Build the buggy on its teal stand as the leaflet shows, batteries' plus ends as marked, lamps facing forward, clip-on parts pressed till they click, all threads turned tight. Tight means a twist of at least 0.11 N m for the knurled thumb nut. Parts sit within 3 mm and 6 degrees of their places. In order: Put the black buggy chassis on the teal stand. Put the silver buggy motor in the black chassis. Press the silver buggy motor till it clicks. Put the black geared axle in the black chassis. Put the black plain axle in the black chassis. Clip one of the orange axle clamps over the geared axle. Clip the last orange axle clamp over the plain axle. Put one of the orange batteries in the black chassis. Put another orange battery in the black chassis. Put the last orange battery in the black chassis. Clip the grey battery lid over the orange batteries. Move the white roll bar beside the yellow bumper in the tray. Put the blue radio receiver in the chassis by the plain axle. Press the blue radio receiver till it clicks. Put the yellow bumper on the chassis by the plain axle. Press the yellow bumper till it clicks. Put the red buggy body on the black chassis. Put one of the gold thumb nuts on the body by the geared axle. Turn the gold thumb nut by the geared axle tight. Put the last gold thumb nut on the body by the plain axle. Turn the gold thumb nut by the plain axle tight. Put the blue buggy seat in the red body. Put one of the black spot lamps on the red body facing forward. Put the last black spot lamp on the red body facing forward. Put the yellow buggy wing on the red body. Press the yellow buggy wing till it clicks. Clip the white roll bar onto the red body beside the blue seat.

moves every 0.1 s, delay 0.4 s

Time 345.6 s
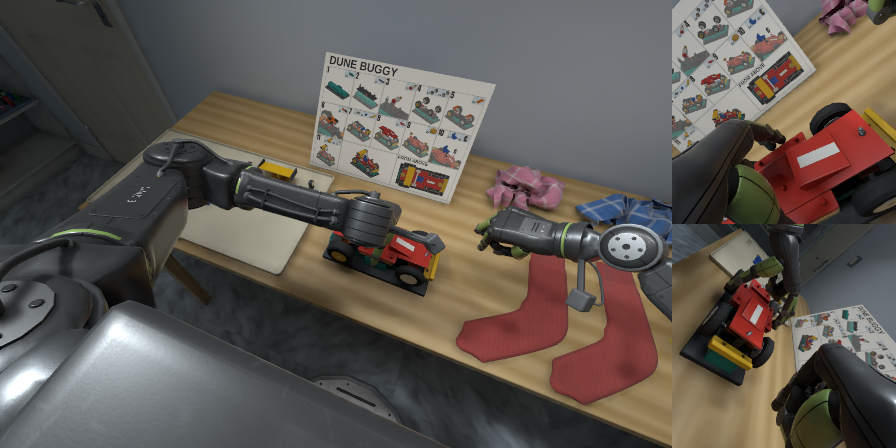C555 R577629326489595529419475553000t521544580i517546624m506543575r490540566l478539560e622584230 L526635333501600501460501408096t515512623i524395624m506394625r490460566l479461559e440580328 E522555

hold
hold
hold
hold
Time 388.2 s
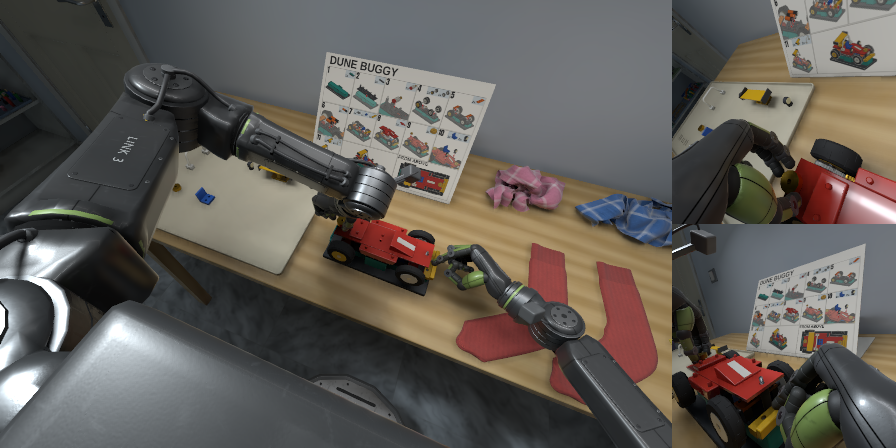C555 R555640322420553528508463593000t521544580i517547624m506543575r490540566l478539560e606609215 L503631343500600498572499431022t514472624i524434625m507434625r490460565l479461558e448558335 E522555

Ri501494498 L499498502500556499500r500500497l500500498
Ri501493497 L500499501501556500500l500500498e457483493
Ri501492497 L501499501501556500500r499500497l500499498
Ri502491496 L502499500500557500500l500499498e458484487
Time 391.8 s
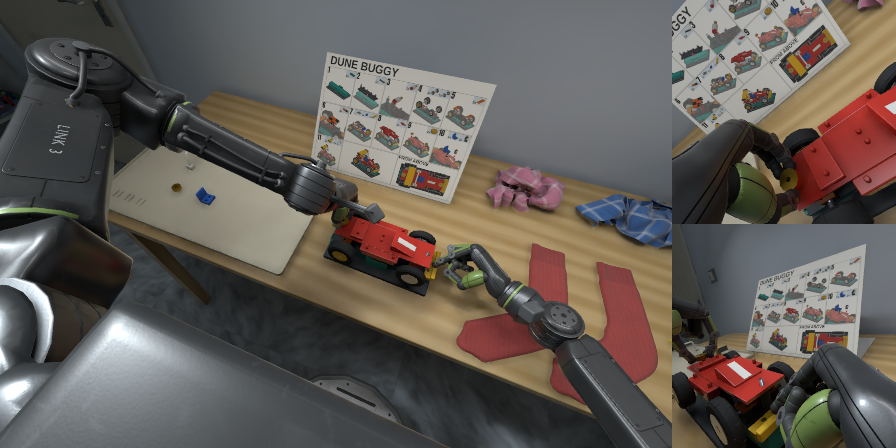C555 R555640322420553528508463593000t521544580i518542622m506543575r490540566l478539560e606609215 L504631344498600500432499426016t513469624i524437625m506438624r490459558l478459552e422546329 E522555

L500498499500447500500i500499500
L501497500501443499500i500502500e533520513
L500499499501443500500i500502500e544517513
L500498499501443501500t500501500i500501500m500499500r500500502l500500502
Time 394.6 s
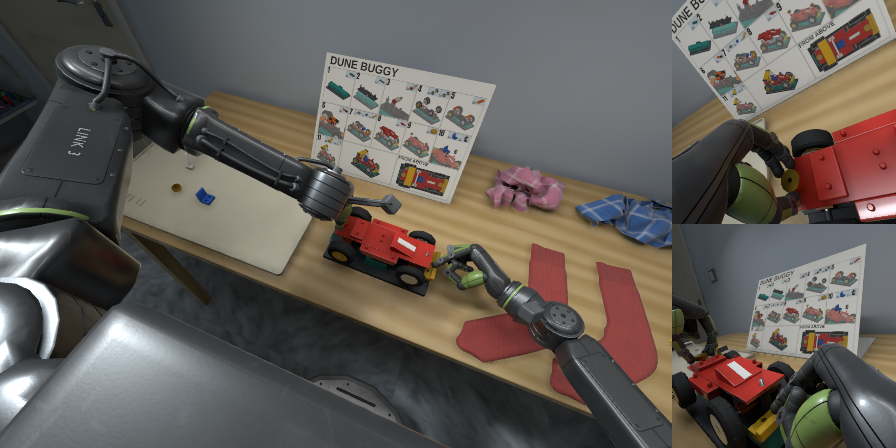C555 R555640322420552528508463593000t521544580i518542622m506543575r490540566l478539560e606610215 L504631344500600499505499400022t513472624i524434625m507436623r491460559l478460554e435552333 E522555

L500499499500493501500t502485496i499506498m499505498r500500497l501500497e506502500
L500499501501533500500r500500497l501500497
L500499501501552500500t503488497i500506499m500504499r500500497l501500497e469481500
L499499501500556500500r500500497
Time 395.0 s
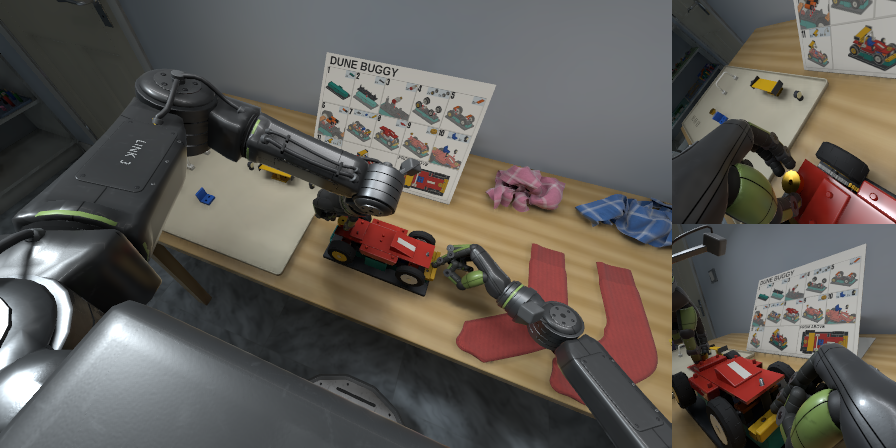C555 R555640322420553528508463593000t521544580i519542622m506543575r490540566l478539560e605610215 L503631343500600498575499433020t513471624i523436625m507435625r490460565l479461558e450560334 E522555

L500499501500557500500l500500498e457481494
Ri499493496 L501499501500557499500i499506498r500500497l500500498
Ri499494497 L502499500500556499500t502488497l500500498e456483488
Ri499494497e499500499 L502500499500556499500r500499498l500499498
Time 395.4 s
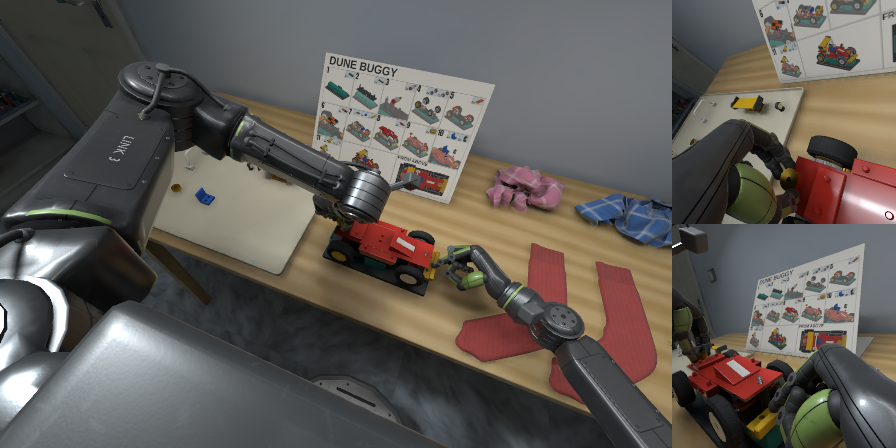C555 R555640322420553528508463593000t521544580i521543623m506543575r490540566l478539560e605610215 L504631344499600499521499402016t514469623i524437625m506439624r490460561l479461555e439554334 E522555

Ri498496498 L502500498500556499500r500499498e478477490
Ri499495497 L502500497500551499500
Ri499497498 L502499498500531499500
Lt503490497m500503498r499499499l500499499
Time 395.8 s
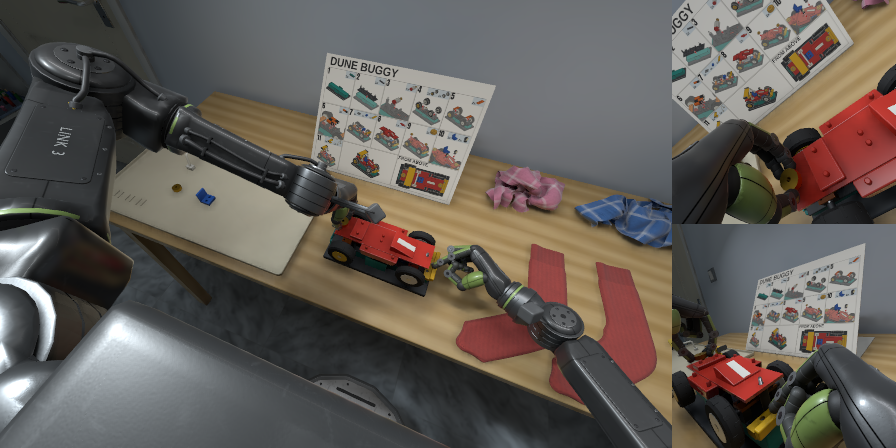C555 R556641322420553528508463593000t521544580i520542622m506543575r490540566l478539560e605609215 L504632344498600499434498425016t513469623i524437625m506439624r490460558l479460553e422547329 E522555

hold
hold
L502498498500501500500t502492498i499505499m500502499r500499500
Ri500496498 L502498498500499500500t500498500i500501500m500501500r501500500e496506499
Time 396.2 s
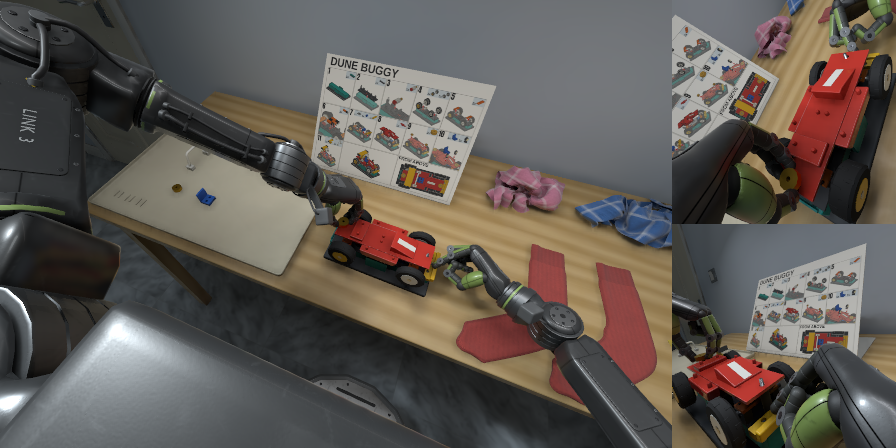C555 R555641322420553528508463593000t521544580i518542622m506543575r490540566l478539560e605610215 L504632344499600500411499454016t513468623i524436625m506438624r490459557l479460552e421539328 E522555

L502499498500481500500t500501500i500499500m500499500e492523499
Ri500495498 L501499498500461500500t500502500i500498500m500498500r500501500
L501498499500449500500i500498500m500498500
Ri501494497 L501498500500444500500
L501498500501442500500e540518514
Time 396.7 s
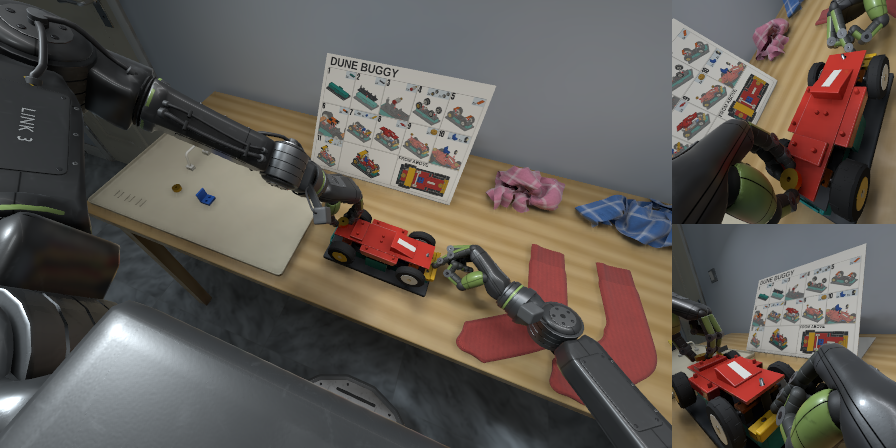C555 R555640322420552528508463593000t521544580i518542622m506543575r490540566l478539560e606610215 L504631344499600500412499452017t513470624i524436625m506438624r490458556l478459551e419542328 E522555

L500498499501442500500i500501500
L500498499501443501500t501499500e550512510
L500498499501443501500t503500500i500502500m500500501r500501507l501502507e548511507
L500498499501443501500t503496500i500499500m500498501r500500509l501502508
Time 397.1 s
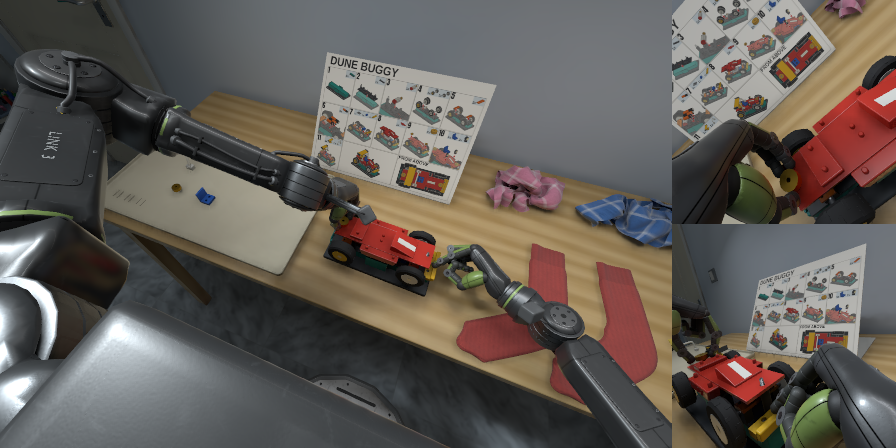C555 R555640322420553528508463593000t521544580i518542622m506543575r490540566l478539560e606610215 L504631344499600498478498403022t513472624i524434625m507436624r490459556l478459551e428553332 E522555

Ri501494497 L500498498501446501500t503491498i500502499m500501500r500500506l500501505e534513501
L500498498501479500500t503486497i499504499m499504499r500499499l500499499e518494501
Ri501493497 L501498500501523500500t503485496i499505499l501500497
L499498501501548500500i499504499m500504499l501499498
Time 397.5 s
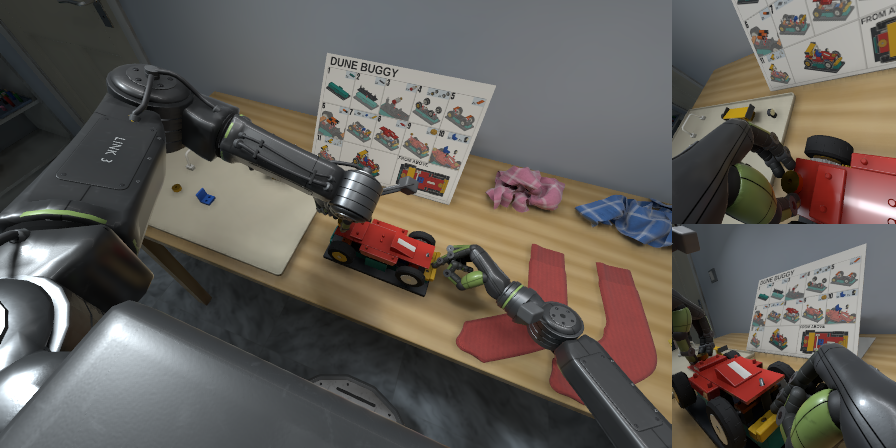C555 R555640322419552528508463593000t521544580i518542622m506543575r490540566l478539560e606610215 L504631344500600498548498412023t513473624i524436625m507436624r490460560l479460554e446559334 E522555

Ri502492496 L499498501501554500500i500505499r500500497l500499498
Ri502490495 L500498501501555500500i500506499l500500498
Ri501492496 L501499501500556499500t501488497r500500497l500500498e455486492
Ri502493496 L501499501500556499500r500499497l500499498
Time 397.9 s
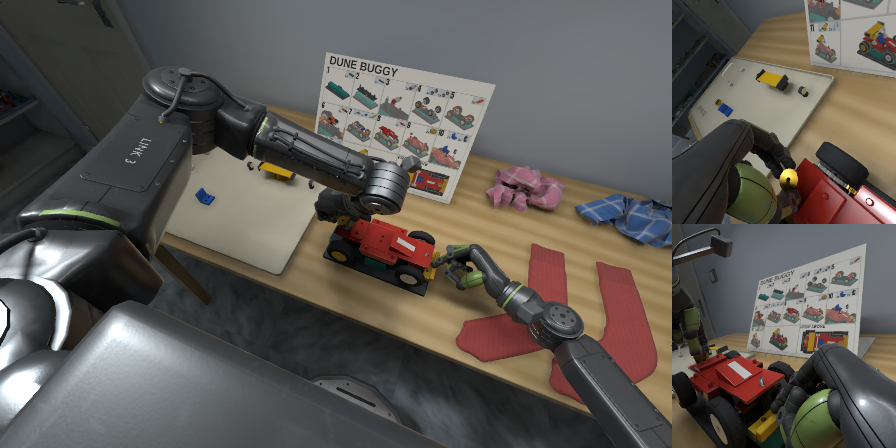C555 R555640322420552528508463593000t521544580i519542622m506543575r490540566l478539560e605610215 L504631343500600498553499416017t514469624i523436625m506438624r490459561l479460556e445556335 E522555

Ri501494497 L502499500501556499500t501489497i499505498r500500498l500500498e461483487
L502499499501556499500t501495499i500502500m500501500r499500500l501500500
L502499498500553499500t501501500i500499500m500499500r500501502l500501501
Ri500494497 L502499498500520499500t501503500i500497500m500497500
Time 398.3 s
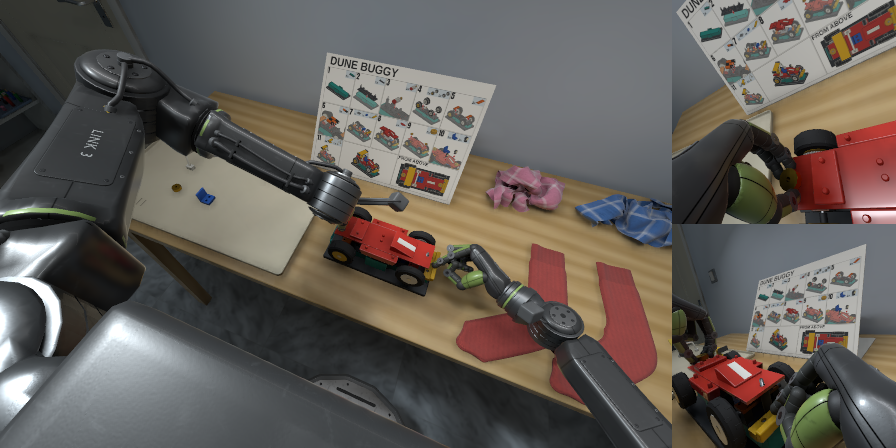C555 R555640322420553528508463592000t521544580i518541622m506543575r490540566l478539560e606610215 L504631344499600499475498403016t514469624i524437625m506439624r490459559l479460553e427550331 E522555

Ri500493496 L501498499500478500500l500500501e502513502
Ri499495497 L500497499500453500500
Ri502493497 L500497500501445500500e528521512
Ri502493497 L500498500501443500500e540515514
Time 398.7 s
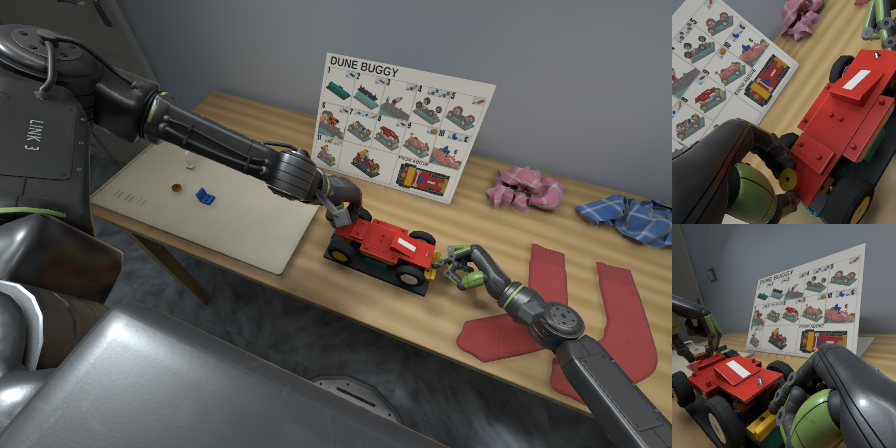C555 R556640322420553528508463593000t521544580i521541622m506543575r490540566l478539560e606610215 L504631344498600500416499445019t514471624i524436625m506438624r490460558l479460553e419543328 E522555

L501498499501443500500r500500501l500500501
Ri501494497 L500498499501443501500m500499500r500500502l500500502e548518509
L500498499501443501500t501501501i500502501m500501502r500500507l500501506
Ri501495497 L500499499501443501500t501497500i500499500m500499501r500500506e540517503
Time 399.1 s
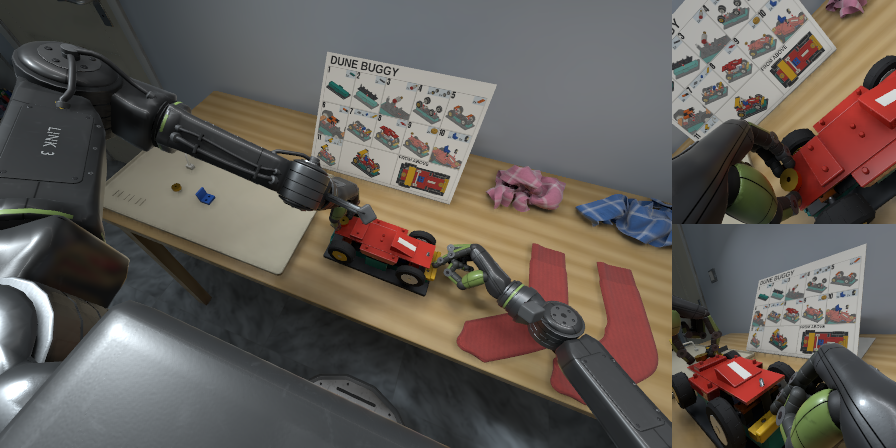C555 R555640322420553528508463593000t521544580i518541622m506543575r490540566l478539560e606609215 L504631344499600498478498403022t514472624i524434625m506436624r490460559l479460554e429551332 E522555

L499499498500446501500t502492499i499502500m500501500r499499502l501501502e534512501
Ri498497498 L500498498500480500500t502485496i499505498m500505498r500500497l501500497e516495501
Ri500495498 L501498500501524500500t502484496i499506499r500500497l501500497
L500499502501549500500i500505499m500505499r500500497l501500497
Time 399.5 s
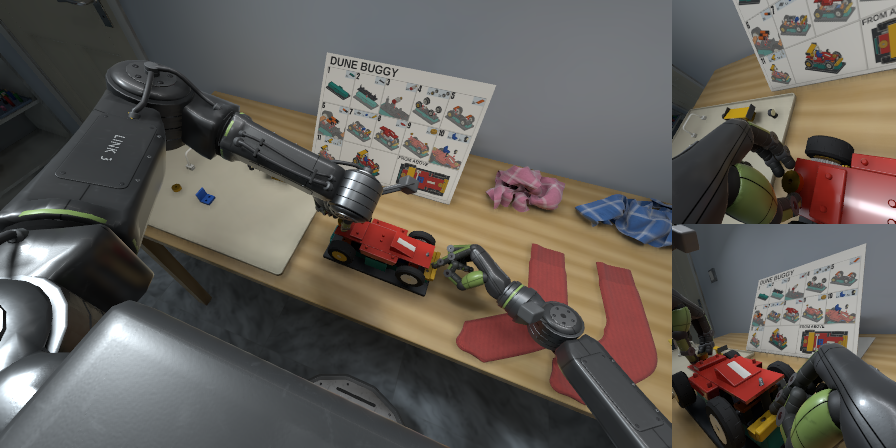C555 R555641322420553528508463593000t521544580i520541622m506543575r490540566l478539560e605610215 L504631344500600499549499413024t514474624i524434625m506435625r491460564l478460558e446559335 E522555

Ri501494497 L500499502500555500500i500505499r500500497l501500498
Ri500496498 L500498501500556500500l500500498
Ri500497498 L501499501501557499500r500500497l500500498e454484491
Ri500496498 L502499500501557499500t502486497i499506499m499503499l500500498
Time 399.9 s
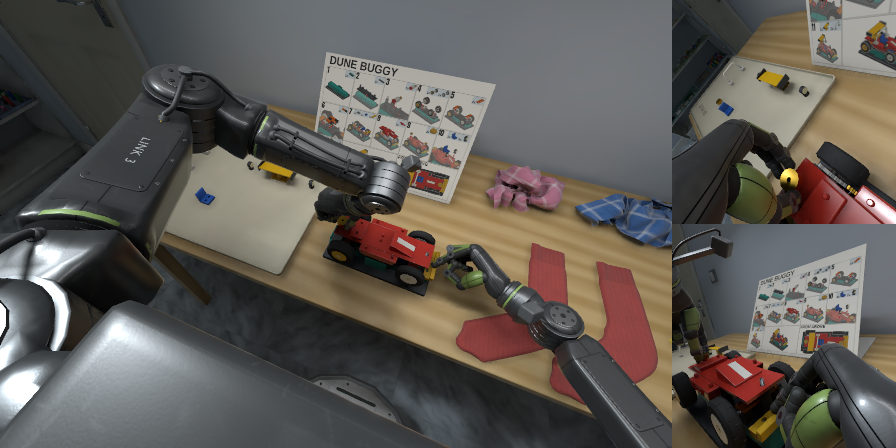C555 R555640322419552528508463593000t521544580i518542622m506543575r490540566l478539560e605610215 L504631344500600499546499411017t514469624i523436625m506439624r490460562l479461556e445555335 E522555

L502499499500557500500t501488497i499505499e461484487
L502499499500556500500t501495499i500502500m500501500l501500500
L502500498500553499500t500501500i500499500m501499500r500500501l500500501e489473493
L502499498500520499500t500503500i500497500m501497500
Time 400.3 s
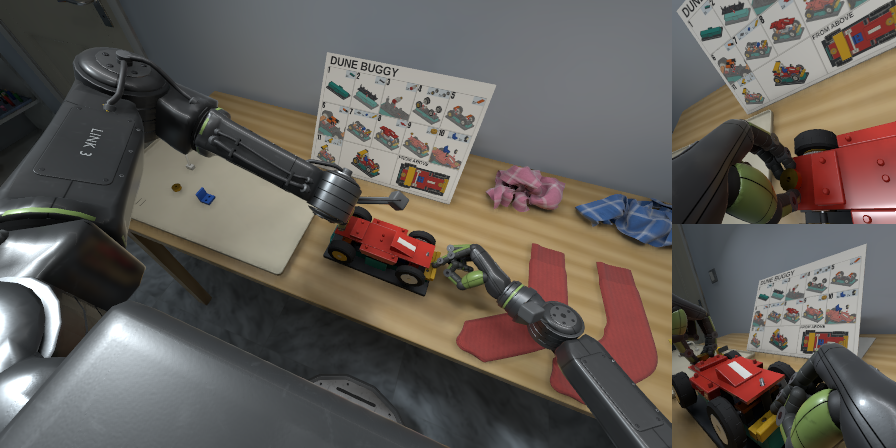C555 R555640322420553528508463593000t521544580i518542622m506543575r490540566l478539560e606610215 L504631344499600499466499406016t514469624i524437625m506439624r491460559l479461554e427549332 E522555

Ri500497499 L501498499500478499500
L500498499500452499500i500499500e510526506
L500497500501444500500
Ri499498498 L501498500501443500500e540516514
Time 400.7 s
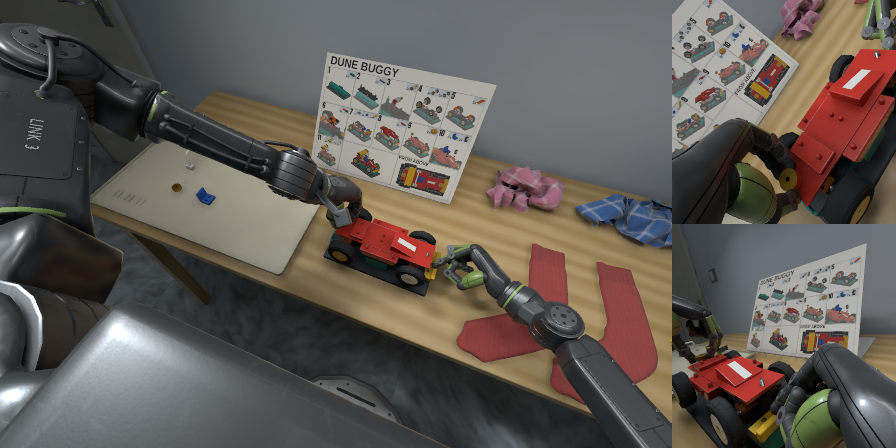C555 R555640322420553528508463593000t521544580i518542622m506543575r490540566l478539560e606610215 L504631344498600500416499446018t514470624i524435625m506438624r491460559l479461554e421541328 E522555

L501499499501443500500t501501500m500499500r500500502l500500502
Ri498499499 L500498500501443501500m500498501r500500503l500500503e547517509
Ri499498499 L500498499500443501500t501500500i500503500m500501501r499500506l500500505
L500498499500444501500t501495499i500502499m499500500e540518502
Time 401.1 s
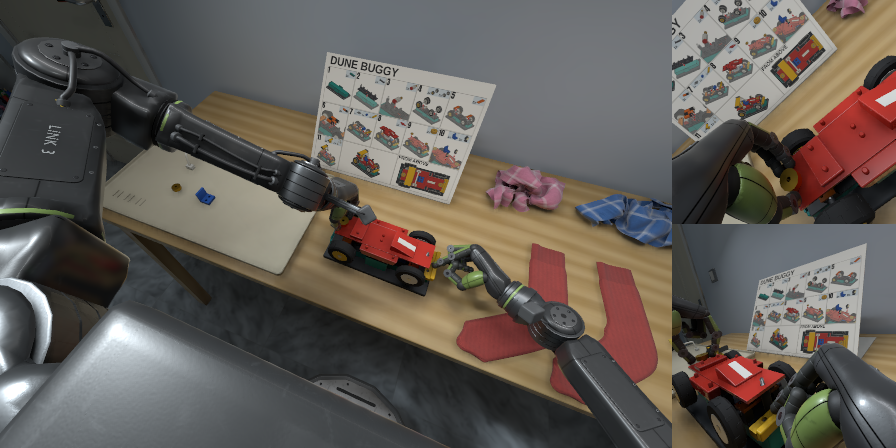C555 R555640322420553528508463593000t521544580i518543623m506543575r490540566l478539560e606609215 L504631344499600499468499405022t514472624i524434625m507436624r491460560l479461554e430550332 E522555

Ri499497499 L499499498500447501500t501490498i500503499m499503499r500499501l501500501e533511501
L500499499501480500500t502485496i499505498m500505498r500500497l501500497e517495501
L501499501501524500500t503485496r500500497l501500497
L500498502500549500500t503487497i499505499r500500497
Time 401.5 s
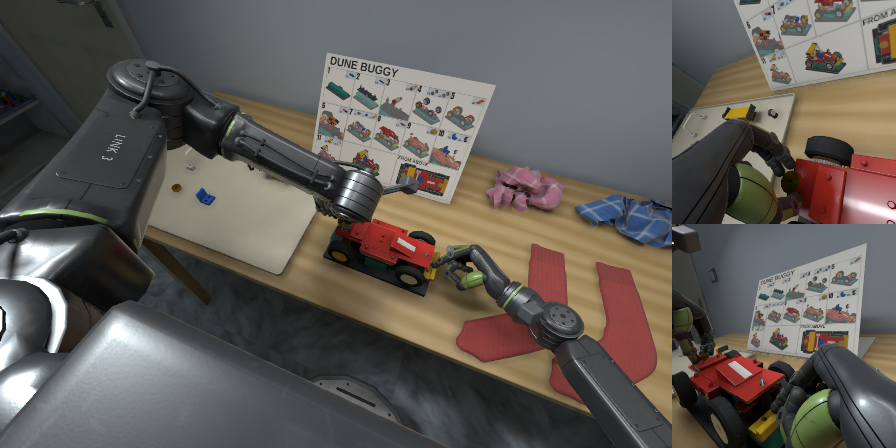C555 R555640322419552528508463593000t521544580i518543622m506543575r490540566l478539560e605610215 L504631344500600498557498418022t514473624i524436625m506435625r490460565l478461559e447559335 E522555

L499499501500555500500i499506499r500500497l501500498
Ri499498499 L501499501501556500500l500499498
L501499501501557499500r500500497l500500498e454483491
L502499500500557499500r500499497l500500498
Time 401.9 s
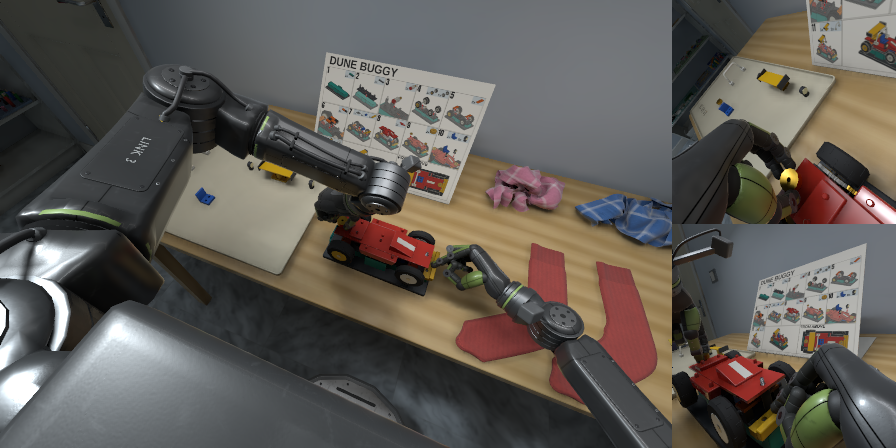C555 R555640322419552528508463593000t521544580i518543623m506543575r490540566l478539560e605610215 L504631344500600499554499416017t514469623i523437624m506439624r490460562l479461556e445555335 E522555

L502499500500557500500l500499498e461483487
Ri499499499 L502500499500556500500
Ri498499499 L502500498500553499500t501490497i500505498r500499499l500499498e489473493
L503499498500537498500
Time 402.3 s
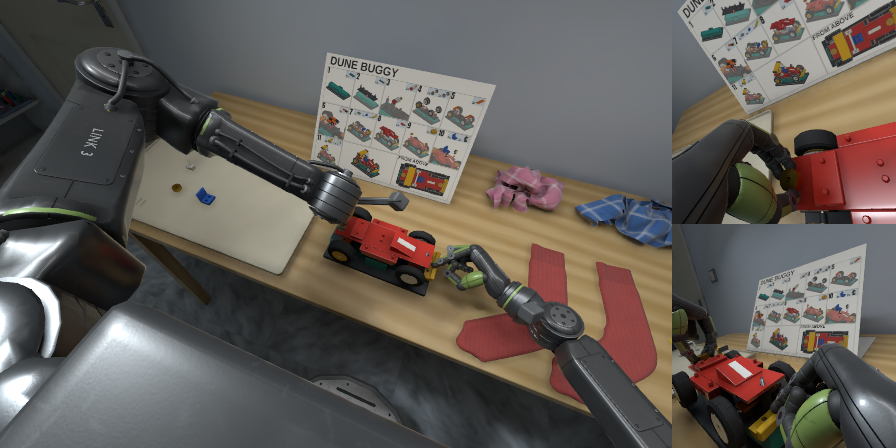C555 R555640322420553528508463593000t521544580i518543623m506543575r490540566l478539560e606610215 L504631344499600499466499406016t514469624i523437625m507439624r490460559l479460554e428549332 E522555

L502499498500517499500r499499499l500499499
L502499498t502489497r499499499
Ri499499500 Lt503488497i499505499
Lt503489497m499503499r500499499
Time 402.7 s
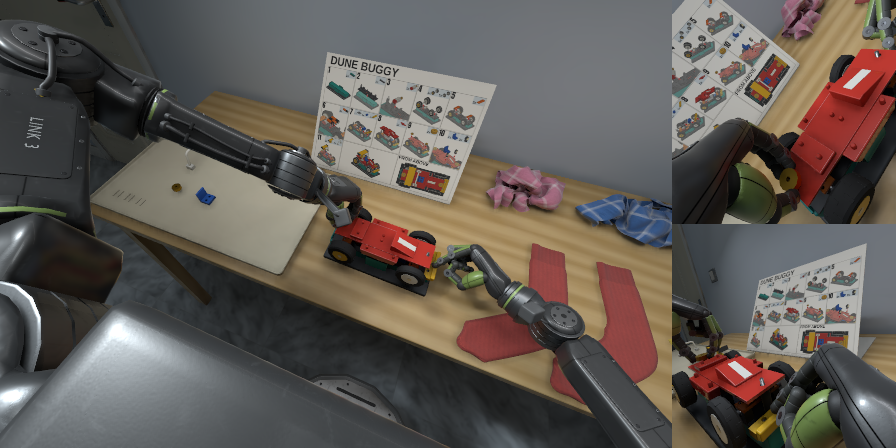C555 R555640322420553528508463593000t521544580i518543622m506543575r490540566l478539560e606609215 L504631344498600500415499448016t514469624i523436625m507438624r490459557l478459552e422539328 E522555

Ri499498499 L502499498500500500500t501495499i500503500m500501500
Ri498500499 L502498498500501500500t500501500i500500499m500499500r500501500e499502500
L502499498500488500500t500503500i500498500m501498500e491518499
Ri497502500 L501499499500468500500t500502500m500498500
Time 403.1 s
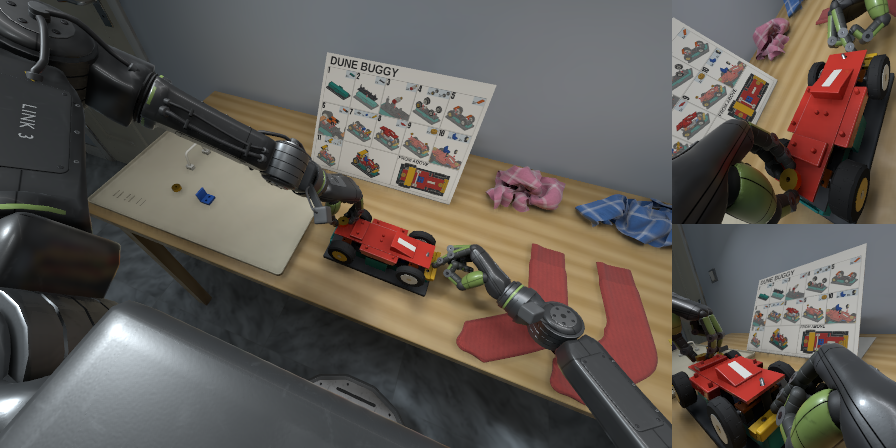C555 R555640322420553528508463593000t521544580i518542623m506543575r490540566l478539560e606610215 L504631344499600500411499455016t513469624i523437625m506438624r490458556l478458551e422537328 E522555

L500499499500453500500i500498500
L500498500500446500500i500501500e520525510
L500498500501443500500i500501500
L500498500501443500500m500499500r500500501l500501501e544515513
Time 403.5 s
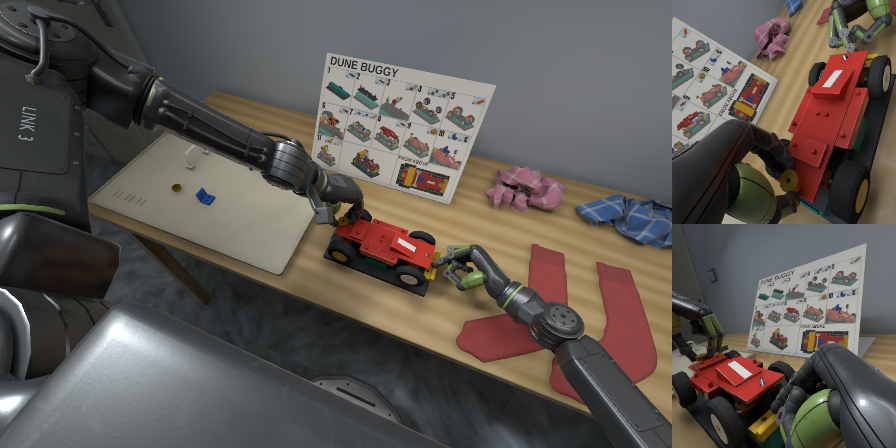C555 R555640322419553528508463593000t521544580i518543622m506543575r490540566l478539560e606610215 L504632344498600500417499445021t512472624i524436625m507437624r490459556l478458551e419544328 E522555

Ri498500500 L500499499501443500500t501501500i500499500r500500502
Ri498499500 L500498500501443501500e549512508
Ri499498499 L499499499500443501500t503497500m500499501r500501509l501502508
Ri499497499 L499498499500443501500t503492499i500502500m500502500r500501506l501502506e538516501
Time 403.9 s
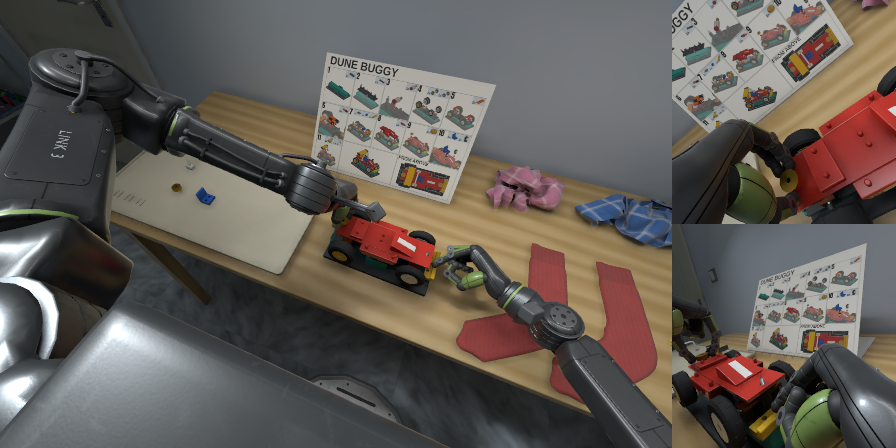C555 R555640322420553528508463593000t521544580i518544622m506543575r490540566l478539560e606610215 L504631344500600498490498400022t513472624i524436625m506436624r490459557l478458551e431553333 E522555

Ri500495498 L500499498500464501500t503486497i499505499m500504499r500500502l501500502e527500501
L501499500501507500500t503485496i499506499m500505498r500500497
L500499502501540500500i499505499m500505499e480480501
L499499502501553500500t503487497i500505499r500500497l501499498
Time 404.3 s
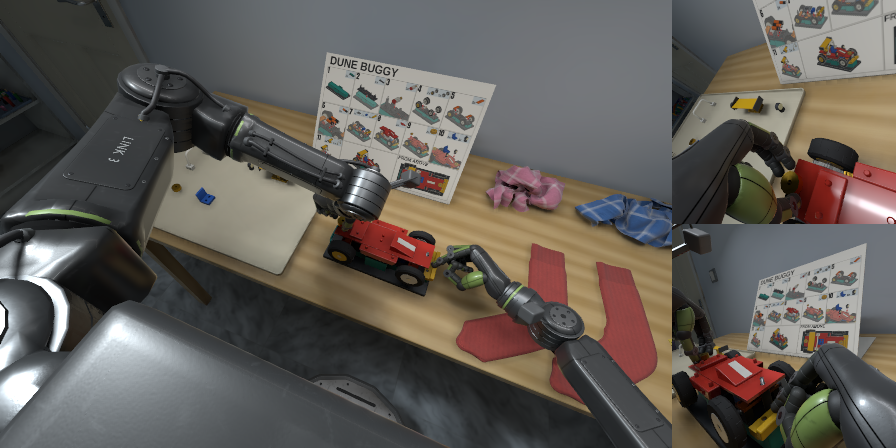C555 R555640322419552528508463593000t521544580i518544623m506543575r490540566l478539560e605610215 L504631344501600498559498419023t513473624i524435625m506434625r490460562l478461556e448560335 E522555

L500499502501556500500m500502500l500499498
L500499501500556500500r500499497
L501499501500556499500r500499497l500500498
L502499500500556499500t501489497l500499498e456486487
